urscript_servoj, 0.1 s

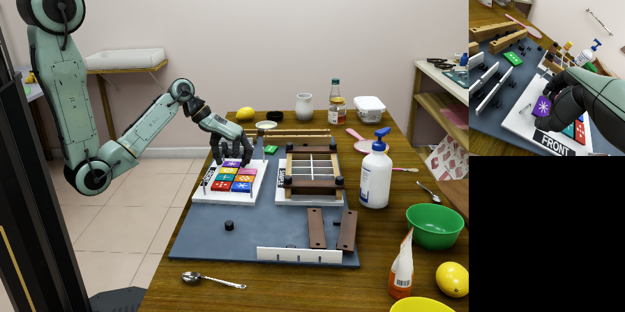R joints -29 -7 129 -29 -94 43, 467 114 50, 3 0 -100, 92 -39 3, 59, tips 19 16 149, 31 94 150, 8 94 150, -13 50 74. Torso joints 573. Base. Camera 306 -961 577, 14 89 -43, 98 -19 -7
servoj([-0.5099, -0.1270, 2.2484, -0.5144, -1.6461, 0.7537])
rq_move(124)
set_thumb([0.019, 0.016, 0.149])
set_index([0.031, 0.094, 0.150])
set_middle([0.008, 0.094, 0.150])
set_ring([-0.013, 0.050, 0.074])
set_torso([0.573])
set_base([0.000, 0.000, 0.0000])

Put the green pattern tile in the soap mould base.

servoj([-0.5099, -0.1082, 2.2791, -0.5169, -1.6898, 0.7289])
rq_move(123)
set_thumb([0.019, 0.017, 0.149])
set_index([0.031, 0.095, 0.150])
set_middle([0.008, 0.095, 0.150])
set_ring([-0.013, 0.049, 0.078])
